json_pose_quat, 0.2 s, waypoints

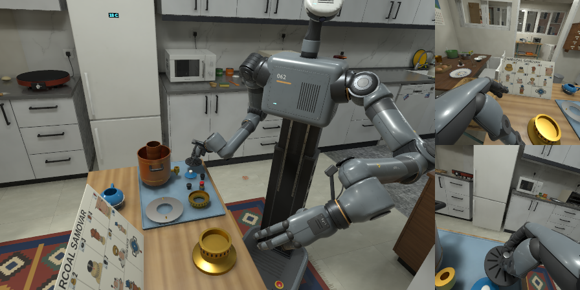R 209 -419 87, 16 -39 -91, -80 -59 12, 7, tips 16 33 123, 24 58 125, 6 56 125, -13 40 58. L 652 160 298, -22 -60 -77, -94 35 0, 96, tips 17 13 122, 29 -106 123, 6 -107 125, -13 -41 67. Base. Camera 1148 270 781, -76 -45 -47, -53 85 5
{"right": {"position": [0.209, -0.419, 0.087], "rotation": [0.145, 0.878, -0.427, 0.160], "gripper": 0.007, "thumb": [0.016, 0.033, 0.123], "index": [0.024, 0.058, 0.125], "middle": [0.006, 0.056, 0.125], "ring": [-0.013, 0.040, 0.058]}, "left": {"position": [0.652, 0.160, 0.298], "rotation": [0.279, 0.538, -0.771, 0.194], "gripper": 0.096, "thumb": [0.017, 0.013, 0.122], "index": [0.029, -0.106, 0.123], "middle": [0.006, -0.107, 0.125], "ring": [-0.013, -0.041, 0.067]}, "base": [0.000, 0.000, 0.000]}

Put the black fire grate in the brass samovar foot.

{"right": {"position": [0.249, -0.381, 0.107], "rotation": [0.130, 0.908, -0.358, 0.174], "gripper": 0.000, "thumb": [0.019, 0.053, 0.116], "index": [0.023, 0.045, 0.120], "middle": [0.006, 0.047, 0.120], "ring": [-0.013, 0.041, 0.057]}, "left": {"position": [0.653, 0.161, 0.297], "index": [0.029, -0.106, 0.124], "ring": [-0.013, -0.040, 0.068]}}
